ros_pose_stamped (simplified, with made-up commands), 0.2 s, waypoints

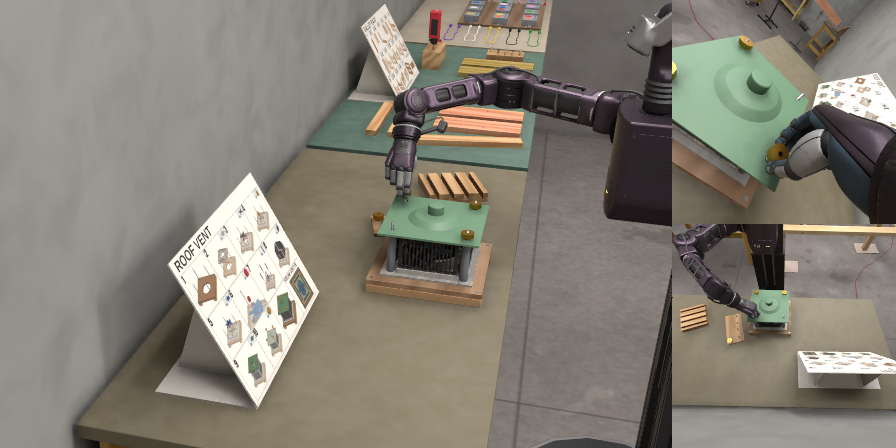R 558 -17 161, -1 -3 -100, 0 100 -3, 20, tips 13 21 106, 17 54 106, 4 53 105, -8 34 56, -18 33 50. Base. Camera 264 1826 951, 22 -88 -43, -97 -25 2
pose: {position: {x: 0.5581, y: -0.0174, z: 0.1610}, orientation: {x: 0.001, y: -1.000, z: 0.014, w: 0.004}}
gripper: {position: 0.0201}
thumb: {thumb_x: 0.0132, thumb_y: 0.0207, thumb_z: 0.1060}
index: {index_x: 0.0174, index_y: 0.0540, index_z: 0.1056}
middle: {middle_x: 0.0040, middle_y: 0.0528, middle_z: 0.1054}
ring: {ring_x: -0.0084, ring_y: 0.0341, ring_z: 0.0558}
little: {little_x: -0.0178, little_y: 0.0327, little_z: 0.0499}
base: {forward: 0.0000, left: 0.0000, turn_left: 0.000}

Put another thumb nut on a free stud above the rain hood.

pose: {position: {x: 0.5581, y: -0.0176, z: 0.1544}, orientation: {x: 0.001, y: -1.000, z: 0.014, w: 0.004}}
gripper: {position: 0.0053}
thumb: {thumb_x: 0.0136, thumb_y: 0.0374, thumb_z: 0.1023}
index: {index_x: 0.0170, index_y: 0.0463, index_z: 0.1036}
middle: {middle_x: 0.0043, middle_y: 0.0467, middle_z: 0.1029}
ring: {ring_x: -0.0085, ring_y: 0.0336, ring_z: 0.0553}
little: {little_x: -0.0180, little_y: 0.0332, little_z: 0.0498}
base: {forward: 0.0000, left: 0.0001, turn_left: 0.000}
